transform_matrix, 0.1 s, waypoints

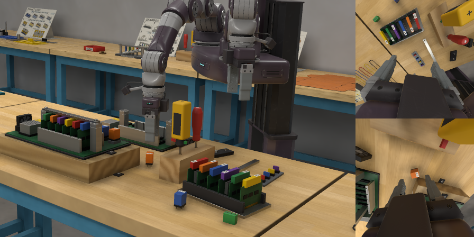R 351 271 960, 0 0 -100, 35 94 0, 54. L 153 474 1135, 0 0 -100, 0 -100 0, 94. Base. Camera 624 1849 1415, -21 -95 -24, -98 21 4
right matrix: -0.936 0.352 -0.002 0.351 0.352 0.936 0.001 0.271 0.002 0.000 -1.000 0.960; gripper: 0.054
left matrix: 1.000 0.000 0.000 0.153 0.000 -1.000 0.001 0.474 0.000 -0.001 -1.000 1.135; gripper: 0.094
base: 0.000 0.000 0.000

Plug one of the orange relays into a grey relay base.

right matrix: -0.952 0.305 -0.001 0.350 0.305 0.952 0.007 0.274 0.003 0.007 -1.000 0.959
left matrix: 1.000 0.000 0.000 0.153 0.000 -1.000 -0.001 0.474 0.000 0.001 -1.000 1.135
base: 0.000 0.000 0.001
